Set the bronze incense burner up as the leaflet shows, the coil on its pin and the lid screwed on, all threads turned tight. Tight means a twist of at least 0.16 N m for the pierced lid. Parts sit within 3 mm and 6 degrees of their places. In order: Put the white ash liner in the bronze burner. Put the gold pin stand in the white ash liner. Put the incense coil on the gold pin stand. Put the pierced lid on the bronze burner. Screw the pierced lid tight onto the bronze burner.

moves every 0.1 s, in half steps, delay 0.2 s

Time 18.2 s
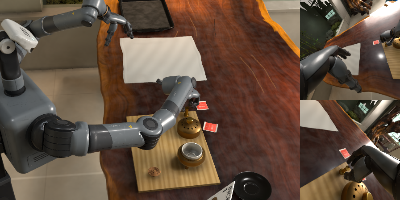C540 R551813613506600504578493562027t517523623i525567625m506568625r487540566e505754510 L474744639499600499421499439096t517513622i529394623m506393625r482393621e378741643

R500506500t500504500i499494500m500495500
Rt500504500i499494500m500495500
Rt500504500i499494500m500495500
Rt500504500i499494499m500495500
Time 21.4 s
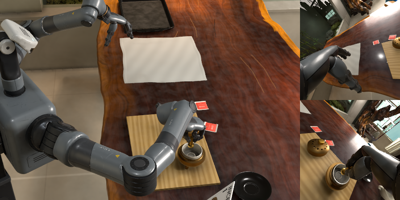C540 R549794544507600503590492542004t517532623i524554625m506552623r487542557e501733446 L474744639499600499421499439096t517513622i529394623m506393625r482393621e378741643

hold
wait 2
R502514501
R502532501
R502542501
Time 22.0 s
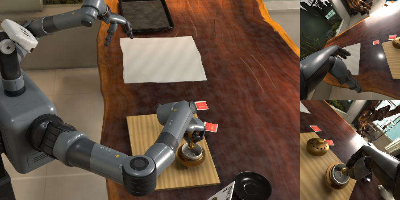C540 R549794544507600503590492542004t517532623i524554625m506552623r487542557e501733446 L474744639499600499421499439096t517513622i529394623m506393625r482393621e378741643

R501544498
R500536500
R499524502
R498518499
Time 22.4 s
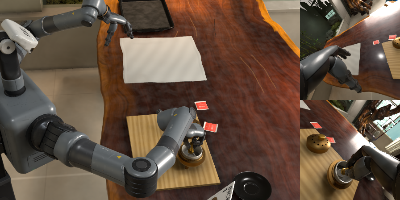C540 R550803544507600503590492542004t517532623i524554625m506552623r487542557e502737448 L474744639499600499421499439096t517513622i529394623m506393625r482393621e378741643

R498516499
hold
R500506500
hold
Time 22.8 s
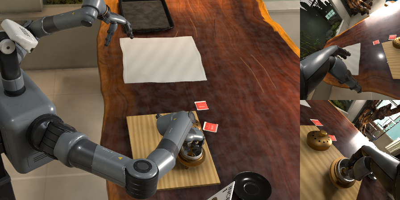C540 R550806544507600503590492542004t517533623i524554625m506552623r487542557e502738448 L474744639499600499421499439096t517513622i529394623m506393625r482393621e378741643

hold
Rt501506499i499494498r500501500
Rt500502500i500498500m500499500
Rt500499500i500501500m500501500r500499500
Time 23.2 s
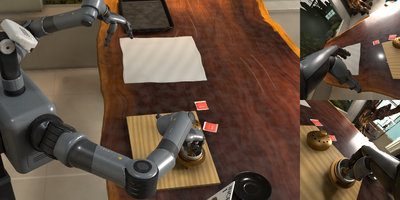C540 R550807544508600504590492542005t516532623i524554626m506552623r486543557e502738448 L474744639499600499421499439096t517513622i529394623m506393625r482393621e378741643

Rt500499500i500501500m500502500r500499500
Rt500498500i500503500m500502500
Rt500498500i500502500m500503500
Rt500495499i501506499m500507500r500500502
Rt501497500i501508499m500508501r500499505
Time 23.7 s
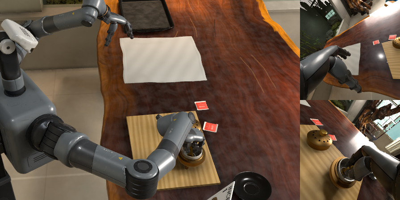C540 R550807544507600503590492542009t516530623i524557626m506555623r487542557e502738448 L474744639499600499421499439096t517513622i529394623m506393625r482393621e378741643

Rt501499500m500507501r500498506
Rt500502501i500503500r500499506
Rr500500505
hold
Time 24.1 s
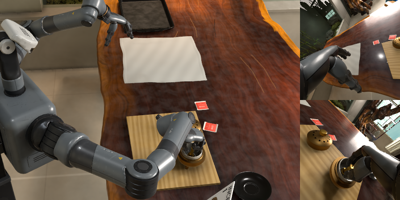C540 R550807544507600503590492542020t517527623i525564625m506563624r487540562e502738448 L474744639499600499421499439096t517513622i529394623m506393625r482393621e378741643

Rt500501500r500500502
hold
hold
R497494501
R497490501
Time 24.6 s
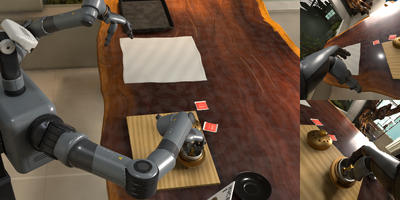C540 R550807544507600503590492542018t517529624i525564625m506564624r487540566e502738448 L474744639499600499421499439096t517513622i529394623m506393625r482393621e378741643

R498492499
hold
hold
hold
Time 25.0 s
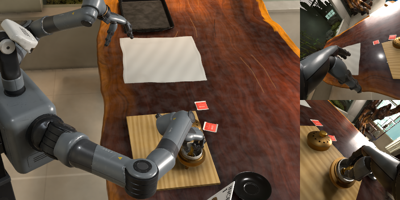C540 R549806544507600503590492542018t517529624i525564625m506564624r487540566e502738448 L474744639499600499421499439096t517513622i529394623m506393625r482393621e378741643

Rt500505500i500495500m500496500
hold
Rt500505500i499495500m500496500
Rt500505500i499494500m500496500
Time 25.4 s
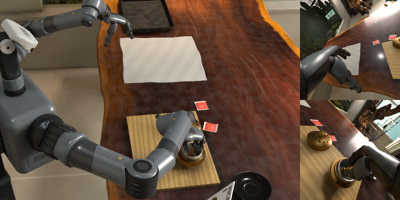C540 R549806544507600503590492542012t517533624i525561625m506561624r487540566e502738448 L474744639499600499421499439096t517513622i529394623m506393625r482393621e378741643

Rt500505500i499495500m500496500
Rt500500499i500497500m500495500
Rt501504499i500497499m500499500
R500500500t501508497i500496498m500498498r500500498
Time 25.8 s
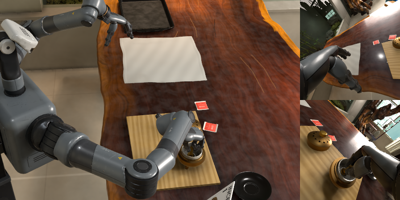C540 R549806544507600503590492542006t516535624i524557625m506558625r487540566e502738448 L474744639499600499421499439096t517513622i529394623m506393625r482393621e378741643

Rt502513496i500495498m500497498r500500497
Rm500496498
Ri500495498r500500497
Rt501510497m500496498r500500497
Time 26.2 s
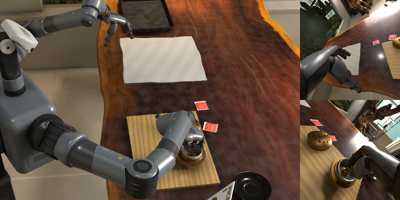C540 R549806544507600503590492542004t517536623i524556625m506558624r487540564e502738448 L474744639499600499421499439096t517513622i529394623m506393625r482393621e378741643

hold
Rr500500497
hold
hold
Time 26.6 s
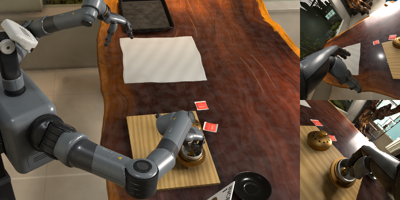C540 R549806544507600503590492542004t516536623i524556624m506558624r487540561e502738448 L474744639499600499421499439096t517513622i529394623m506393625r482393621e378741643

R503498499r500501498
R503500499
R501504498
R498508499r500501499
R500508500
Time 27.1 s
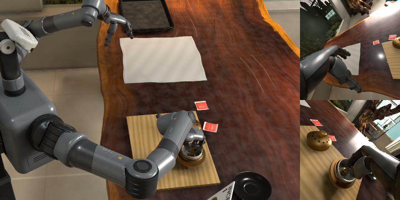C540 R550806544507600503590492542004t516536623i524556624m506558624r487541558e502738448 L474744639499600499421499439096t517513622i529394623m506393625r482393621e378741643

R500506500
hold
hold
Rt501508498i500496499m500497499r500501499
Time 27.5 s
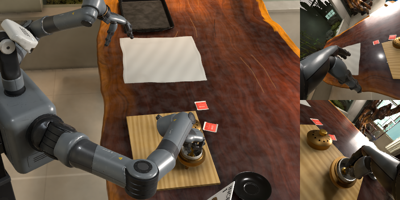C540 R550808544507600503590492542004t516536623i524556624m506558624r487542557e502738448 L474744639499600499421499439096t517513622i529394623m506393625r482393621e378741643

Rt500503500i500499500m500499500r500501500
Rt500499500i500501500m500501500r500499500
Rt500499500i500501500m500501500r500499501
Rt500498500i500502500m500502500
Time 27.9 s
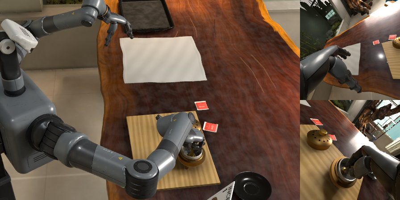C540 R550808544507600503590492542006t516535624i524557625m506559625r486542557e502738448 L474744639499600499421499439096t517513622i529394623m506393625r482393621e378741643

Rt500498500i500503500m500503500
Rt500495500i501507500m500505500r500500501
Ri501506500m500503500r500499505
Rm500502500r500498506
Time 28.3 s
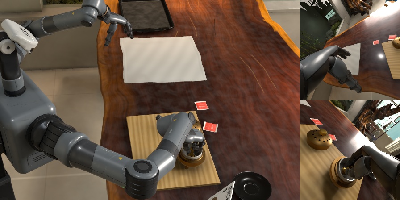C540 R550808544507600503590492542012t516532624i525560625m506562624r487542558e502738448 L474744639499600499421499439096t517513622i529394623m506393625r482393621e378741643

Rt501499500i500501500r500499506
Rr500500504
Rr500500503
hold
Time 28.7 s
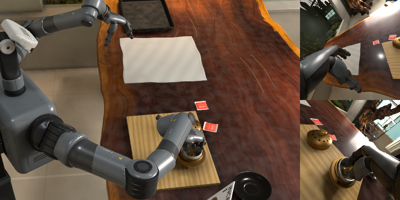C540 R550808544507600503590492542018t517530624i525564625m506564624r487540565e502738448 L474744639499600499421499439096t517513622i529394623m506393625r482393621e378741643

hold
R500476500t500495500i500505500m500505500
R497454498t500489500i501511500m500511500
R479452489499500502500t500484500i501515500m500515500
R457466478498500503500t500482500i502517500m500517500
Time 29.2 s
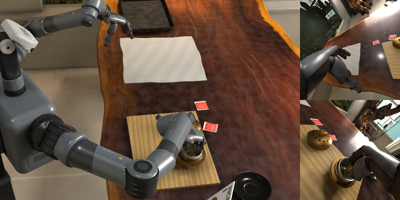C540 R550804544507600504590492542023t517527624i525567625m506567624r487540566e501736447 L474744639499600499421499439096t517513622i529394623m506393625r482393621e378741643

R436492467498500503500t500482500i502517500m500518500
R422520458499502506500t500486500i501513500m500514500
R416530457499502506500
R416532457497502505500
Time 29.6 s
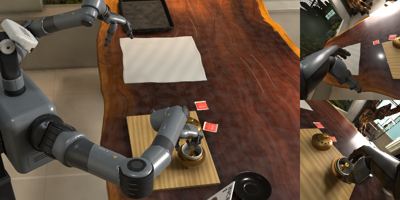C540 R541799539506600502590494542060t517509624i527585625m506585625r487540566e498731442 L474744639499600499421499439096t517513622i529394623m506393625r482393621e378741643

R419530459497502505500
R426528463497500505500
R443520471498500503500
R463514479498502503500
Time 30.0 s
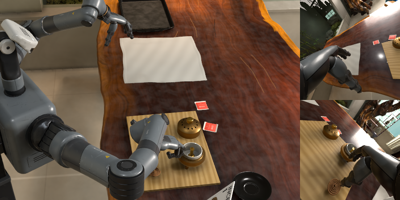C540 R520806528502600501591498541076t517500624i528592625m506593625r487540566e490724435 L474744639499600499421499439096t517513622i529394623m506393625r482393621e378741643

R483508489
hold
hold
hold
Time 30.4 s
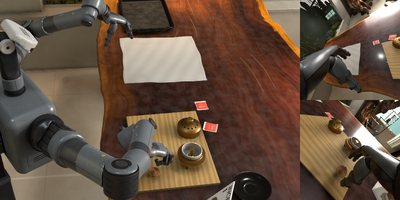C540 R513809524500600500592500540076t517500624i528592625m506593625r487540566e489722434 L474744639499600499421499439096t517513622i529394623m506393625r482393621e378741643

R498512503500498500500t500501500i500498500m500497500
R496526507500496500500t500504500i500496500m500495500
R499532506m500495500
R501532506t500503500i500496500m500495500
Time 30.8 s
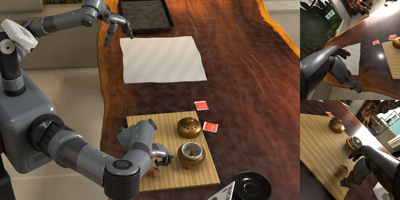C540 R513811525500600500591500541074t517501624i528591625m506592625r487540566e489723434 L474744639499600499421499439096t517513622i529394623m506393625r482393621e378741643

R499530502t500503500i500496500m500495500
R497526501t500503500i500496500m500495500
R500518500t500503500i500496500m500495500
R500510500t500503500i500496500m500495500
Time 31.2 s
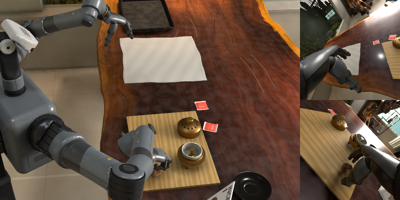C540 R513818526500600500591500542063t517505624i527586625m506584625r487540566e493730436 L474744639499600499421499439096t517513622i529394623m506393625r482393621e378741643

R500504500t500504500i500496500m500495500
Ri500496500m500495500
Rt500504500i500495500m500495500
Rt500504500i500495500m500495500
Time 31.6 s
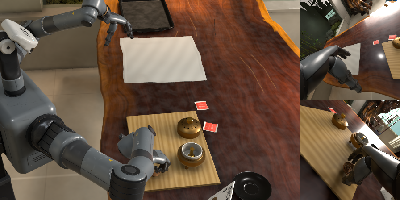C540 R513820526500600500591500542054t517509624i527581625m506578625r487540566e493731436 L474744639499600499421499439096t517513622i529394623m506393625r482393621e378741643

Rt500504500i500495500m500495500
Rt500504500i499494500m500499500
Rt500504500i500498500
Rt500501500m500498500
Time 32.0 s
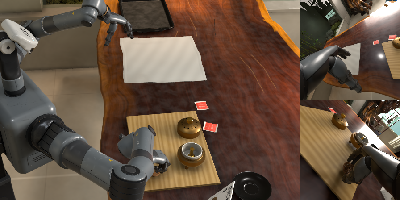C540 R513820526500600500591500542045t517513624i526575625m506574625r487540566e493731436 L474744639499600499421499439096t517513622i529394623m506393625r482393621e378741643

Rt500505499i500497499m500496499r500500499
Rt500506499i500495499m500495499r500500497
R500486500t500507499i500495499m500494498
R498464499m500495499r500500497
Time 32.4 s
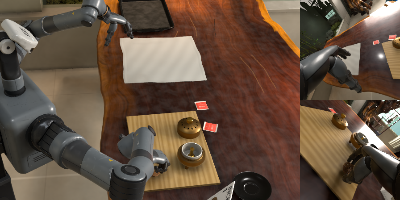C540 R513820526500600500591500542043t517514624i526575625m506574625r487540565e493731436 L474744639499600499421499439096t517513622i529394623m506393625r482393621e378741643

R505438503r500500497
R518420509
R543426522r500500497
R569452536
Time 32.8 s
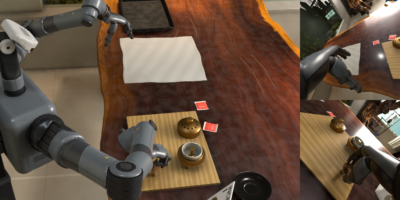C540 R515808527500600500591500542043t517514623i526574625m506573625r487540561e490723435 L474744639499600499421499439096t517513622i529394623m506393625r482393621e378741643

R587472545
R592478548502498501500t501507500r500501499
R589478546
R586480544
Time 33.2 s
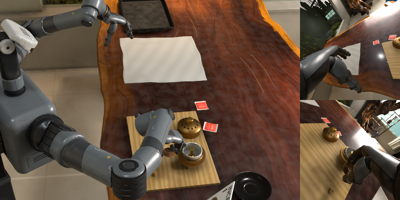C540 R532799536499600500591501542043t517514624i526574625m506573625r487540559e496729440 L474744639499600499421499439096t517513622i529394623m506393625r482393621e378741643

R568492535t501508499r500501499
R541512521
R518520509
R506512501
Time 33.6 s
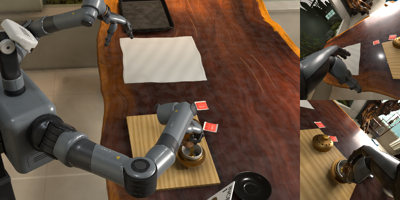C540 R547798544499600500590501543043t517514624i526574624m506573625r487542558e502736448 L474744639499600499421499439096t517513622i529394623m506393625r482393621e378741643

hold
hold
hold
R506504499
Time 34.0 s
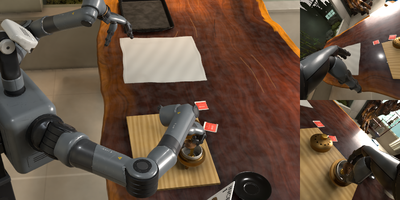C540 R548800544500600500591500543043t517514624i526574624m506573625r487542558e502737448 L474744639499600499421499439096t517513622i529394623m506393625r482393621e378741643

R511508497
R511510497
R508508498
R506508499
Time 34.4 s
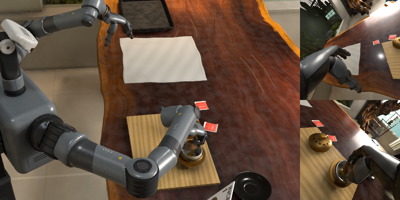C540 R549801544500600500591500542043t517514623i526574624m506573625r487542558e502738449 L474744639499600499421499439096t517513622i529394623m506393625r482393621e378741643

R504508498
R501508498
R500508500
R499506502
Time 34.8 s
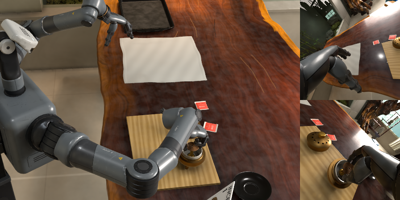C540 R551803544500600500591500543043t517514623i526574624m506573625r487542558e503739449 L474744639499600499421499439096t517513622i529394623m506393625r482393621e378741643

R499504502
R499502502
hold
hold
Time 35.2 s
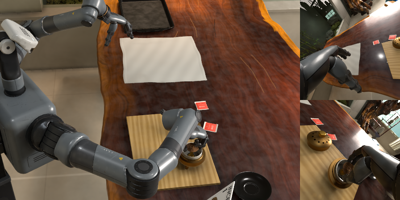C540 R550804544500600500591500543043t517514623i526574624m506573625r487542558e503739449 L474744639499600499421499439096t517513622i529394623m506393625r482393621e378741643

Rt500505500i500497500m500497499
Rt500502500i500499500m500499500
Rt500499500i500501500m500501500
Rt500499500m500502500
Rt500498500i500502500m500502500
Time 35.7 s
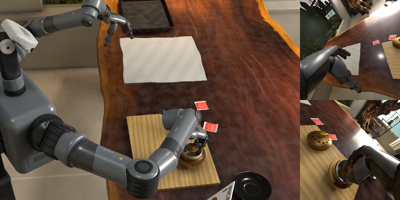C540 R550804544500600500591500543044t517513624i526574625m506573625r487542558e503739449 L474744639499600499421499439096t517513622i529394623m506393625r482393621e378741643

Rt500498500i500503500m500502500
Rt500496500i501506500m500506500r500500501
Rt500498500m500507500r500499505
Rt500501500r500498506
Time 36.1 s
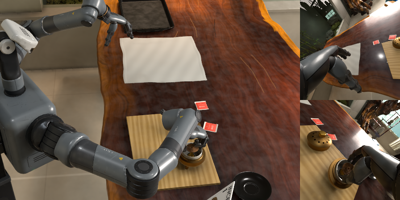C540 R550804544500600500591500543049t517511624i526577625m506576625r487542558e503739449 L474744639499600499421499439096t517513622i529394623m506393625r482393621e378741643

Rr500499506
Rr500500504
hold
hold
